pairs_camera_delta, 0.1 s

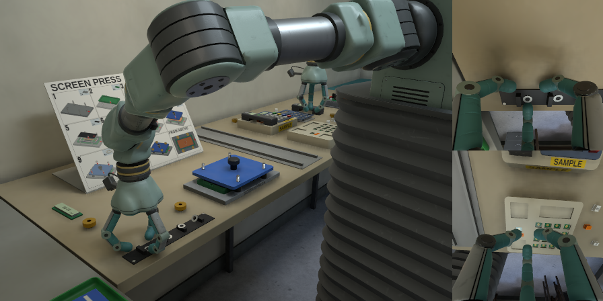R 305 -154 1346, -1 94 34, 92 -13 38, 25, tips 0 -20 147, 18 10 147, -18 10 146. L -161 190 737, 5 95 30, 19 -30 93, 41, tips 0 29 132, 24 -14 132, -25 -14 132. Base. Camera 1229, 0 -94 -34

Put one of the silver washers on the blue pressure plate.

R: position x=+0 y=+0 z=+0 grip=+1 thumb thumb_x=+0 thumb_y=+1 thumb_z=+0 index index_x=+0 index_y=-1 index_z=+0 middle middle_x=+0 middle_y=+0 middle_z=+0 | L: position x=-3 y=-1 z=+3 rotation rx=-0.5 ry=+0.2 rz=-0.5 grip=-8 thumb thumb_x=+0 thumb_y=-6 thumb_z=+0 index index_x=-4 index_y=+2 index_z=+0 middle middle_x=+4 middle_y=+2 middle_z=+0 | base forward=+0 left=+0 turn_left=+0.0
